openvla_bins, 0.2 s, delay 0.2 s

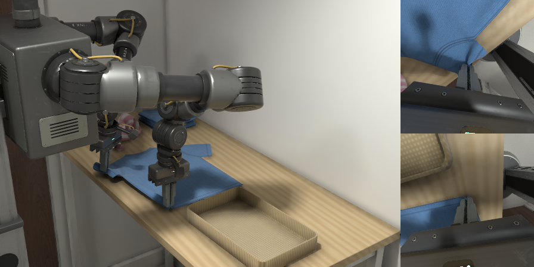R -90 195 1633, -3 92 38, -82 19 -54, 4. L -300 103 1794, -12 88 45, -40 37 -84, 4. Base. Camera 867, 0 -91 -41

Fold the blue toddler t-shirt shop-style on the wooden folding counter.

130 125 128 125 126 132 0 134 118 127 132 128 145 0 128 128 128
